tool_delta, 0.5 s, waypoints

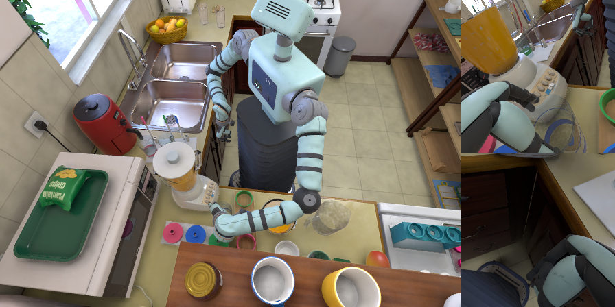R -59 1097 750, 56 83 -5, -78 50 -39, 0, tips 17 37 68, 15 40 104, 6 36 63. L -84 1003 327, 18 96 20, 72 1 -69, 80, tips 14 10 103, 18 -86 105, 4 -79 105. Base. Camera 2026, -4 85 52, 100 5 0

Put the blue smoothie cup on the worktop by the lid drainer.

R500500500499500499501t500500500i500500501m500500500 L499501506499500500485t497490502i499504501m500504500 B500500500
